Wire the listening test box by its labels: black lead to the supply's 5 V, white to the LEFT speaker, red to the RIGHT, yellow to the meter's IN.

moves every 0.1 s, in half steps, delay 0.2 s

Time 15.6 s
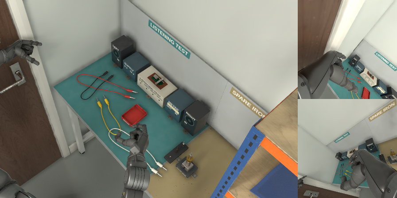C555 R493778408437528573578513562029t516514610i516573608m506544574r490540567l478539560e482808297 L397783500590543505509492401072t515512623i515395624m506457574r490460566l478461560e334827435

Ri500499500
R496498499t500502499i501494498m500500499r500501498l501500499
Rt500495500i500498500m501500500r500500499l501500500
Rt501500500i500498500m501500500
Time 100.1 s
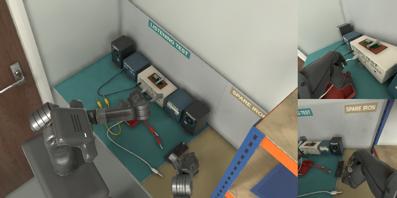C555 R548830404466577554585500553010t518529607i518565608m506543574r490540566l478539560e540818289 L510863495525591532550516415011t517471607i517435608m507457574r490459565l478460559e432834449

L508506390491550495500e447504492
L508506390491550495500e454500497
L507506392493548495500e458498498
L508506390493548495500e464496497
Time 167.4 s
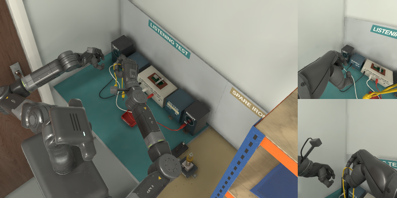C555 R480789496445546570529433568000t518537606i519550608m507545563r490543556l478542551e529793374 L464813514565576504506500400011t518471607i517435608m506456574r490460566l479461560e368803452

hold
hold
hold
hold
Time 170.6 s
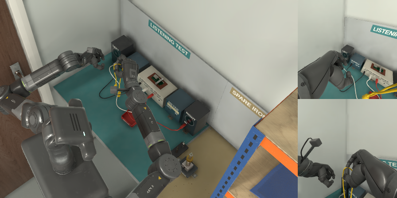C555 R480789496445546570529433568000t518537606i519550608m507545563r490543556l478542551e529793374 L464813514565576504506500400011t518471607i517435608m506456574r490460566l479461560e368803452

hold
hold
hold
hold
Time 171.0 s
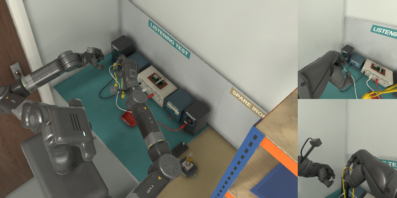C555 R480789496445546570529433568000t518537606i519550608m507545563r490543556l478542551e529793374 L464813514565576504506500400011t518471607i517435608m506456574r490460566l479461560e368803452

hold
hold
hold
hold
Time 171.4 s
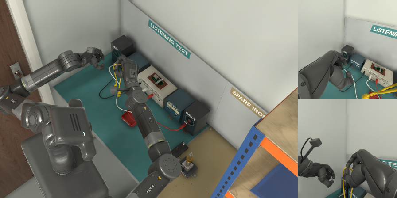C555 R480789496445546570529433568000t518537606i519550608m507545563r490543556l478542551e529793374 L464813514565576504506500400011t518471607i517435608m506456574r490460566l479461560e368803452

hold
hold
hold
hold
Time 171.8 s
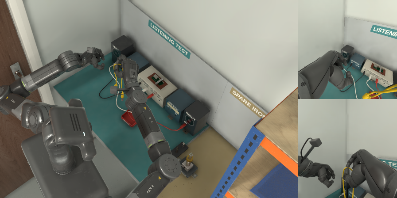C555 R480789496445546570529433568000t518537606i519550608m507545563r490543556l478542551e529793374 L464813514565576504506500400011t518471607i517435608m506456574r490460566l479461560e368803452

hold
hold
hold
hold
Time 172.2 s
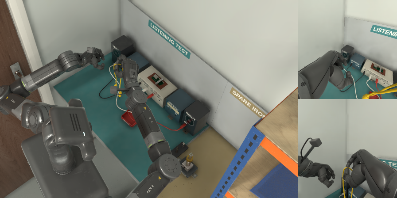C555 R480789496445546570529433568000t518537606i519550608m507545563r490543556l478542551e529793374 L464813514565576504506500400011t518471607i517435608m506456574r490460566l479461560e368803452

hold
hold
hold
hold
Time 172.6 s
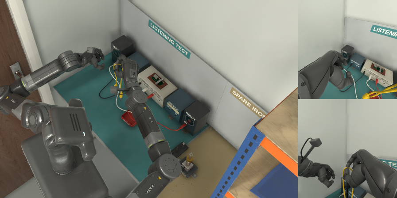C555 R480789496445546570529433568000t518537606i519550608m507545563r490543556l478542551e529793374 L464813514565576504506500400011t518471607i517435608m506456574r490460566l479461560e368803452

hold
hold
hold
hold
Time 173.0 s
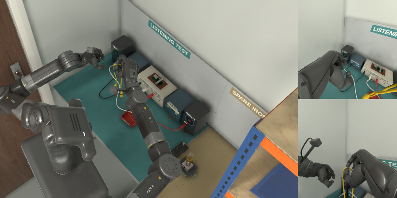C555 R480789496445546570529433568000t518537606i519550608m507545563r490543556l478542551e529793374 L464813514565576504506500400011t518471607i517435608m507456574r490460566l479461560e368803452

hold
R503498492501502506500
R506500487503504510500
R513502480504504515500
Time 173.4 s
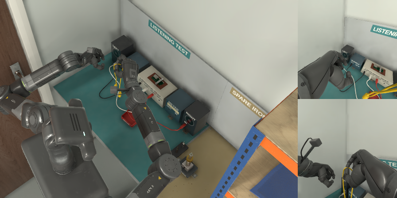C555 R480789496445546570529433568000t518537606i519550608m507545563r490543556l478542551e529793374 L464813514565576504506500400011t518471607i517435608m506456574r490460566l479461560e368803452

R516498472504504515500e503536476
R524498459504504515500e515532468
R529498450504504513500e524528459
R537500441504504515500e531528450
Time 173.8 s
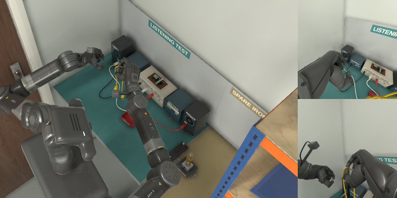C555 R482789492443540572538435566000t518537606i519550608m507545563r490543556l478542551e529800370 L464813514565576504506500400011t518471607i517435608m506456574r490460566l479461560e368803452

R540500431502504514500e538524443
R548500420502504514500e544524432
R553500413504504513500e542528421
R558500407504504515500
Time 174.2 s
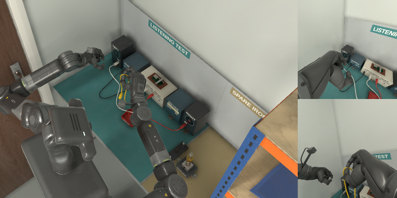C555 R489789480442533575546437563000t518537606i519550608m507545563r490543556l478542551e535805360 L464813514565576504506500400011t518471607i517435608m506456574r490460566l479461560e368803452

R560500406502506514500
R562502404496512512500
R562506404491518509500
R562506404481528505500
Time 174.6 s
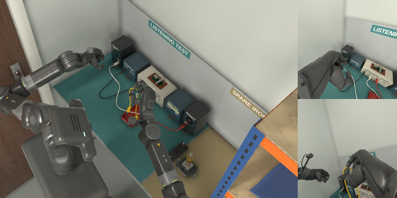C555 R500789462443526578554441560000t518537606i519550608m507545563r490543556l478542551e543811343 L464813514565576504505500400011t518471607i517435608m506456574r490460566l479461560e368803452

R564506406473534504500
R562510408469538502500e538462429
R561516412467540501500e529464439
R556520419467540501500e520470456
